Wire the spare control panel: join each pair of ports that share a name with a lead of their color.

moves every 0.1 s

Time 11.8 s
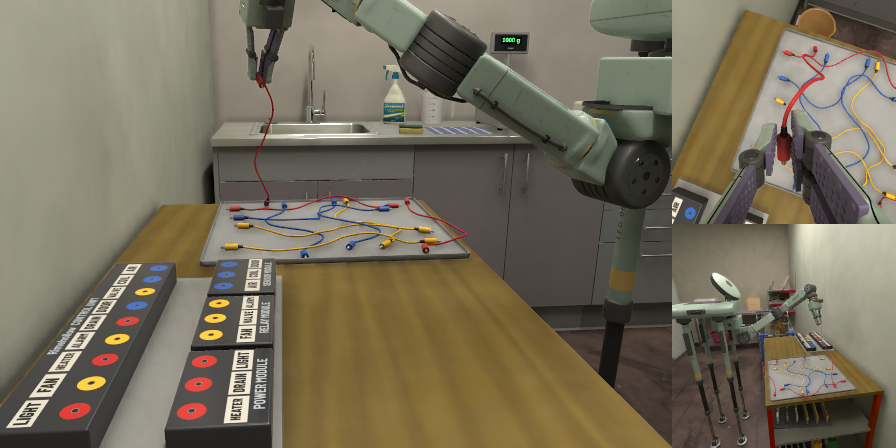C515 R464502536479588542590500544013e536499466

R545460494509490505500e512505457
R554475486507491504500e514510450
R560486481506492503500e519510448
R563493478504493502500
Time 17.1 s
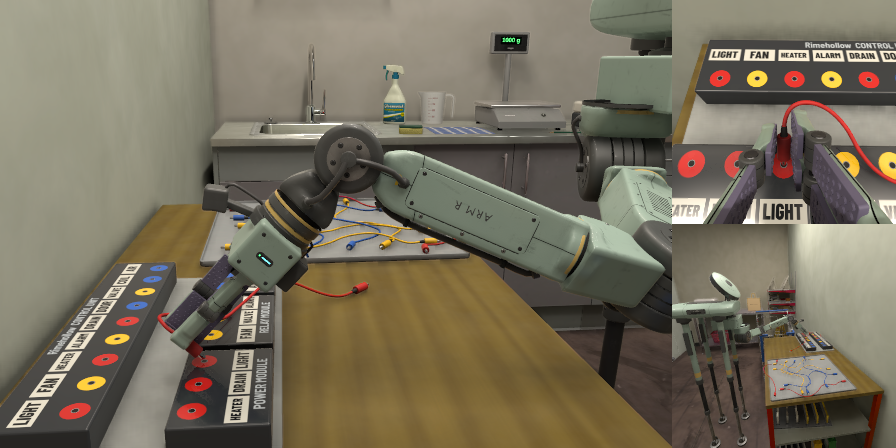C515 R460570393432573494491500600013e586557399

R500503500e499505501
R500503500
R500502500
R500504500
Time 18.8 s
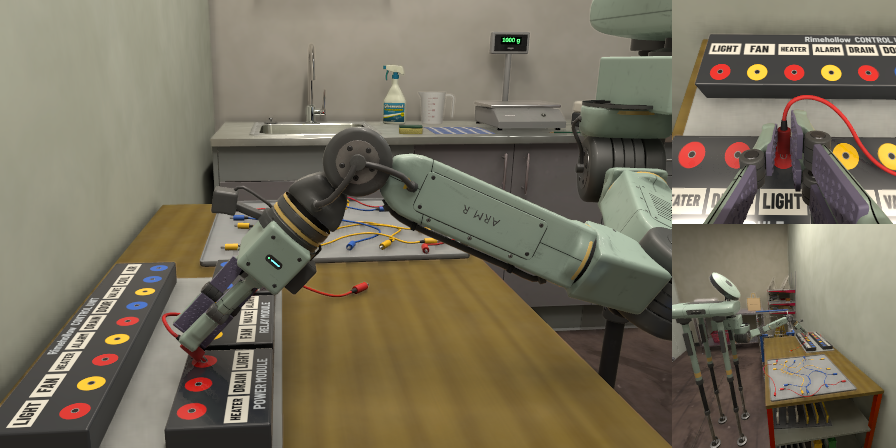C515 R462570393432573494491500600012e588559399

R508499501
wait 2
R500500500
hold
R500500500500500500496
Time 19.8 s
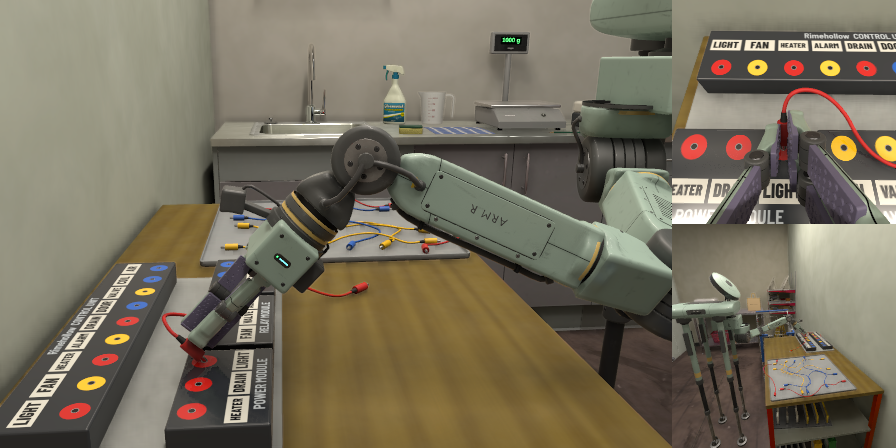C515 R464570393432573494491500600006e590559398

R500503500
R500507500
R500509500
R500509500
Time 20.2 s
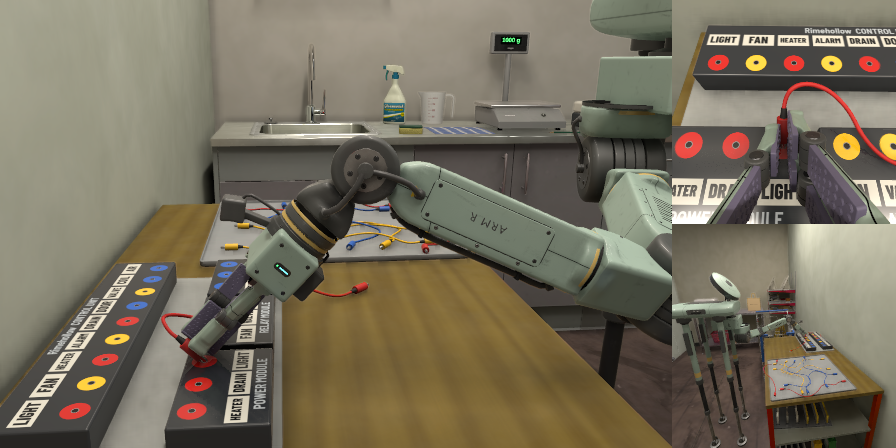C515 R464573394432573494491500600006e590561399

hold
hold
R500505500
R500506500
R500507500
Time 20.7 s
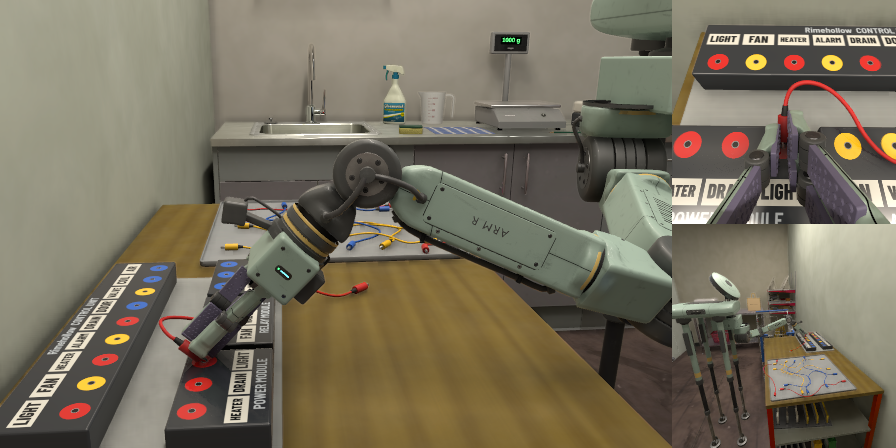C515 R464573394431572494491500600006e590561399

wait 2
R500503500
R500501500500500499516
R500500500500500499500
hold
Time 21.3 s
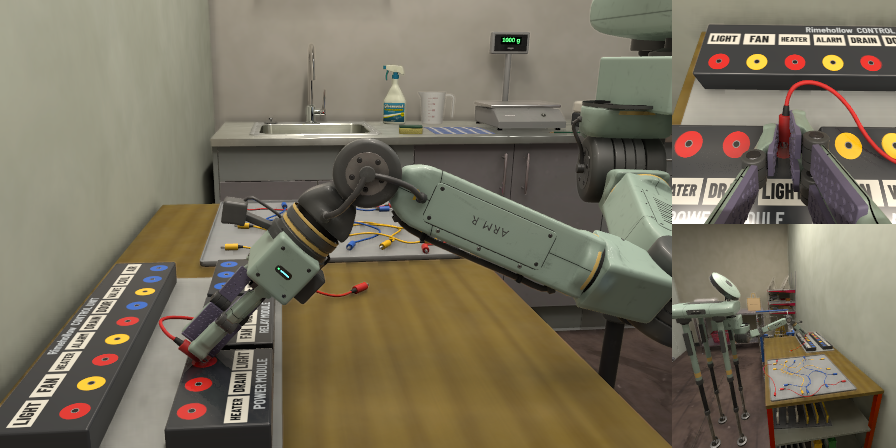C515 R464573393431572494490500600014e590561399

hold
R500500500
R500495499500500501500
R500490499499500503486
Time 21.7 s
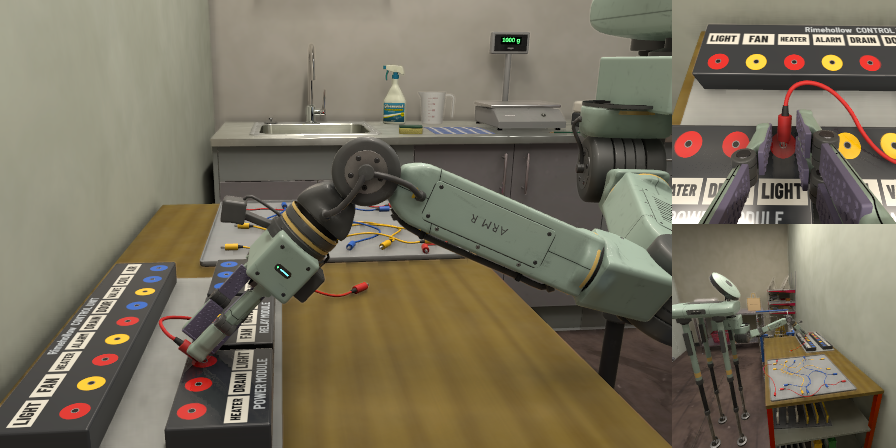C515 R464572393431572494491499600022e590561399

R501491499
hold
hold
hold
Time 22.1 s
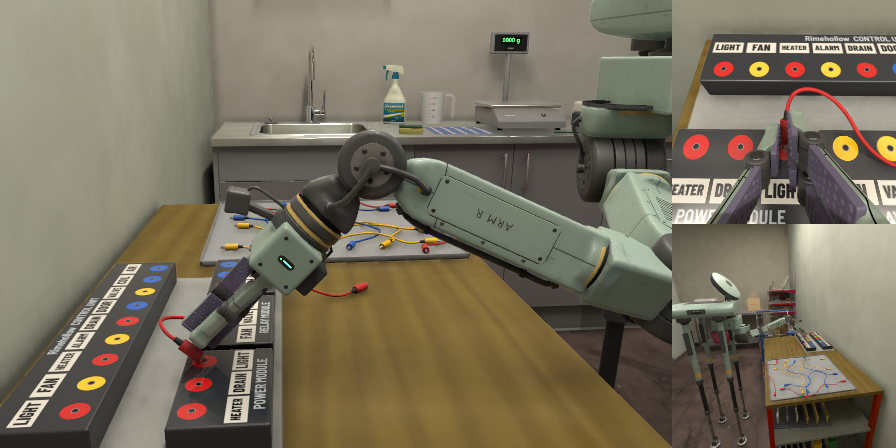C515 R464570393430571493490500600006e591561398

hold
hold
hold
R500500500500500500516
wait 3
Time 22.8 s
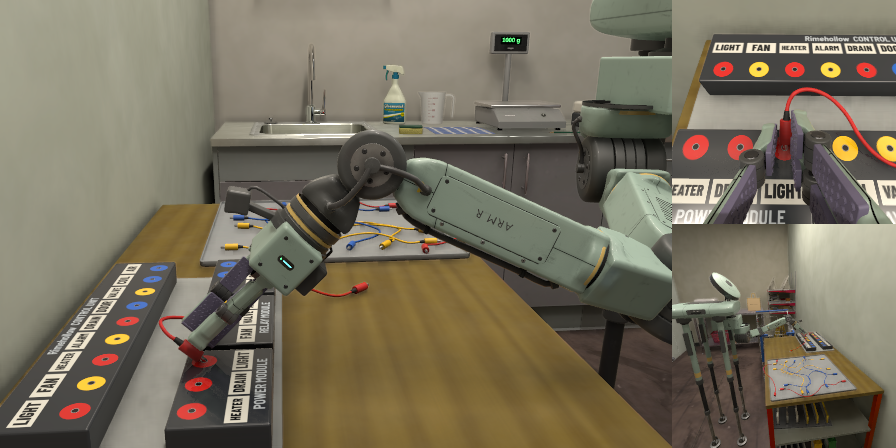C515 R464570393430571493491500600016e591561398

hold
hold
R498501500
R494502500500500499500
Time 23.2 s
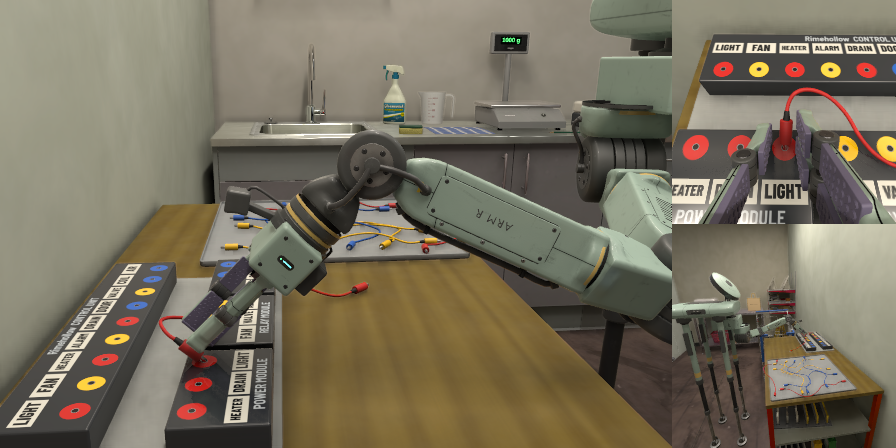C515 R464570393430571493490500600022e591561398

R491503500
R491503500500500499500
R492503500
R495502500
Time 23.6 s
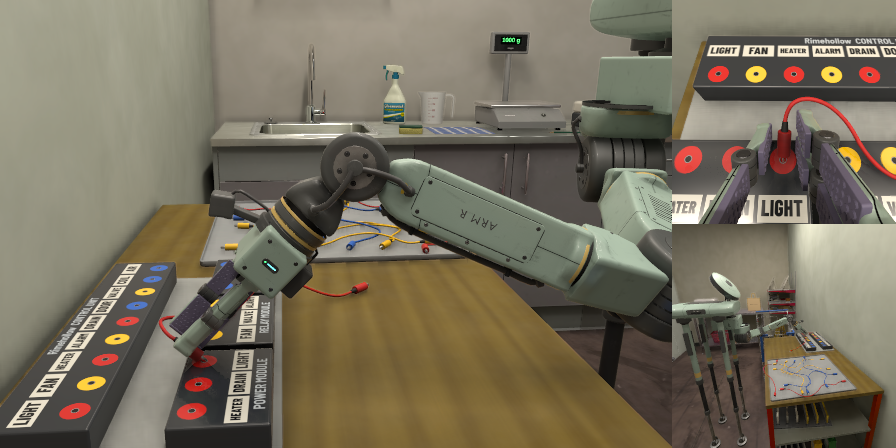C515 R460571393431572493491500600022e587559399

R497501499
hold
hold
R500500501500500500489
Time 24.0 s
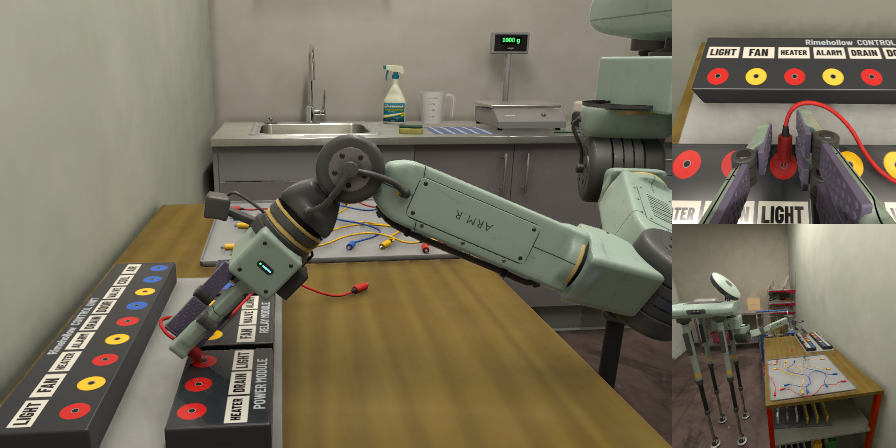C515 R460571393431572493491500600022e587559399

hold
R500501500
hold
hold
hold
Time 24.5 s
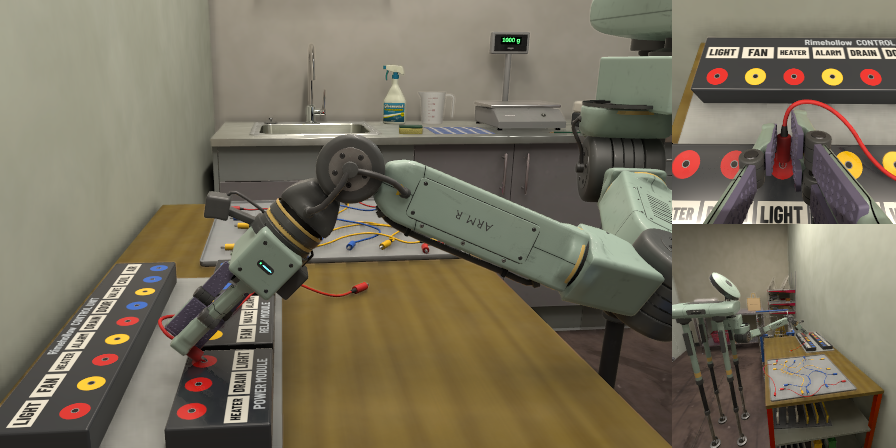C515 R460571393431572493491500600013e587559399

hold
R501502500
R502501500
R504499500
R508497501
R512495501
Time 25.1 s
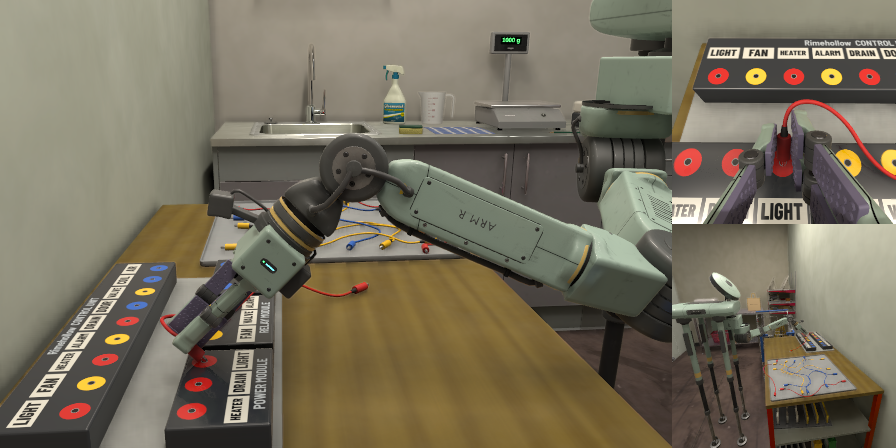C515 R461571393430571493491500600013e588560399

R514497501
R512499501
R508500501
hold
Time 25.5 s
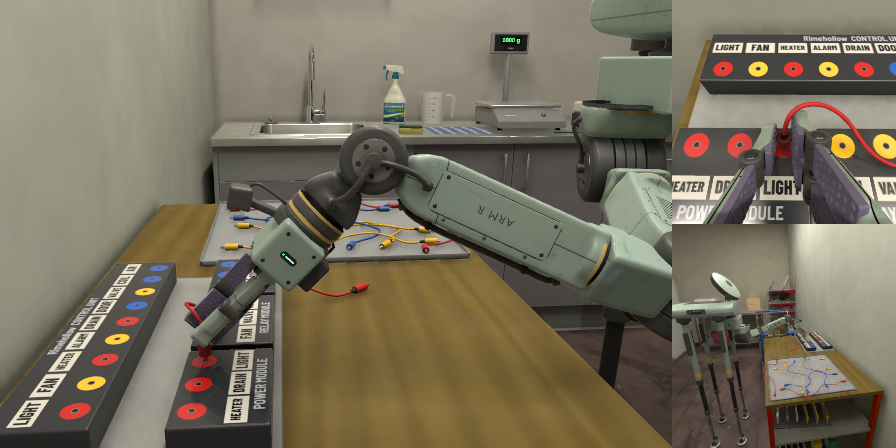C515 R465569394430571493491500600013e592560398

hold
R501501500
R501501500501500499494
R499500499
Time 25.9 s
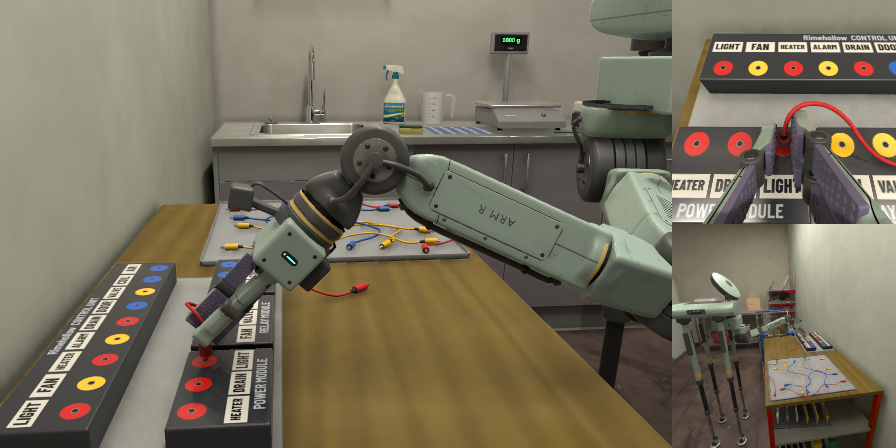C515 R465569394430571493491500600013e592560398

R498500499
R498501499
R499503499
R499505499
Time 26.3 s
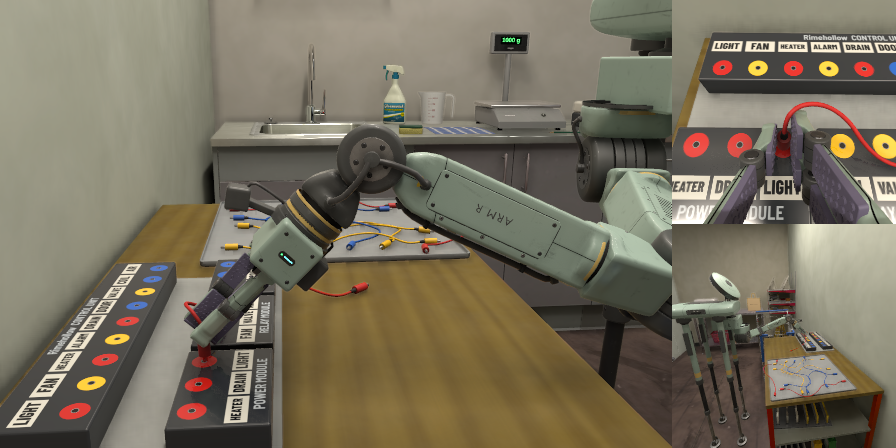C515 R465569393431572494491500600012e591559398

R500508499
R500511500
R500514500
R500514500500500498500
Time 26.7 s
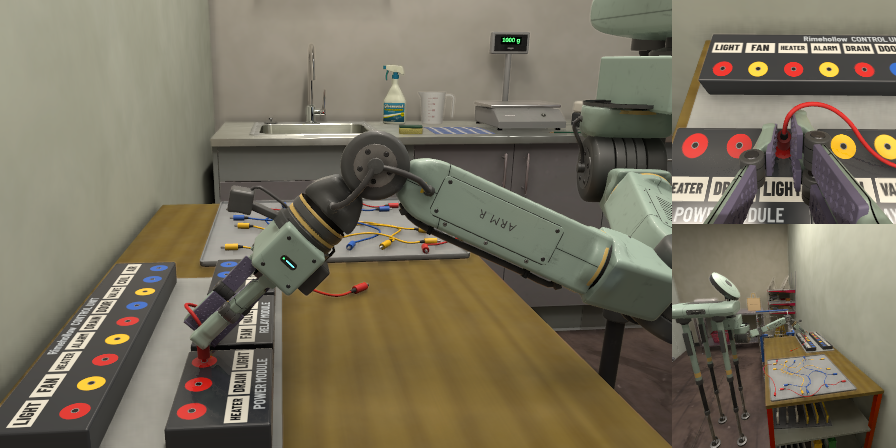C515 R465570394429570493491500600012e592561398

hold
hold
R499514499
R499516499
hold
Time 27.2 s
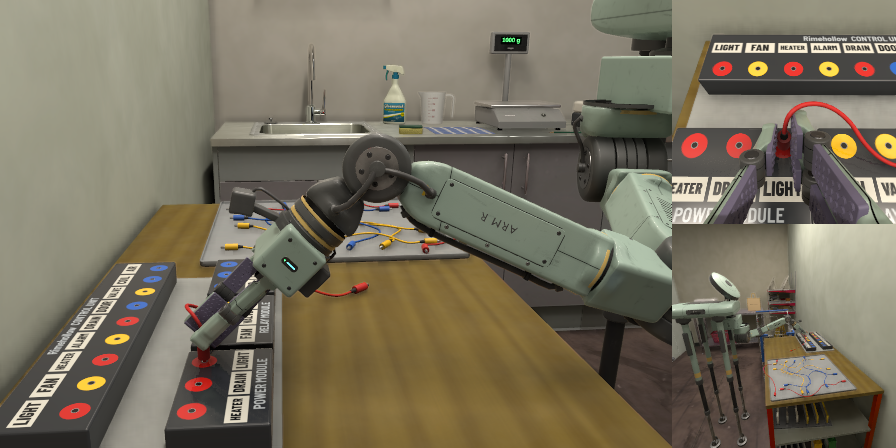C515 R465570394429570493491500600012e592562398

hold
hold
R499517499
R499518499
R499518499
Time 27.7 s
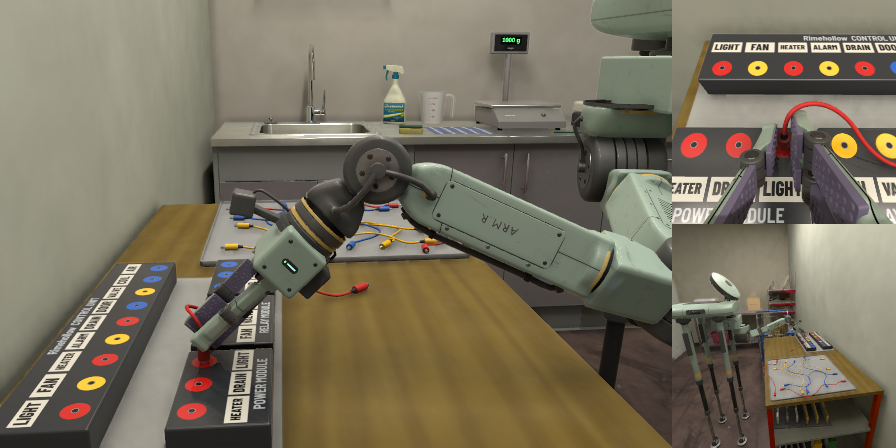C515 R465570394428569493491500600012e592562398

hold
hold
hold
R499519499
R499520499
